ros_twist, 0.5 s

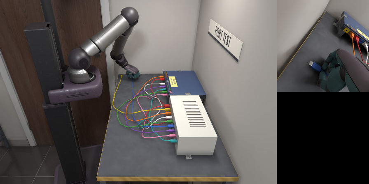R 406 288 -1, 2 7 -100, 94 -34 0, 0, tips 17 36 106, 18 58 108, 7 44 74, -10 40 66, -21 39 60. Base. Camera 104 -1018 710, 21 82 -52, 97 -26 -1

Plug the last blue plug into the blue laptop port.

twist: {linear: {x: -0.001, y: -0.001, z: -0.001}, angular: {x: 0.00, y: 0.00, z: 0.00}}
gripper: {position: 0.000}
thumb: {thumb_x: 0.000, thumb_y: 0.004, thumb_z: -0.004}
index: {index_x: 0.000, index_y: -0.011, index_z: -0.004}
middle: {middle_x: 0.000, middle_y: 0.000, middle_z: -0.002}
ring: {ring_x: 0.000, ring_y: 0.000, ring_z: -0.002}
little: {little_x: 0.000, little_y: 0.000, little_z: 0.000}
cmd_vel: {linear: {x: 0.000, y: 0.000}, angular: {z: 0.000}}
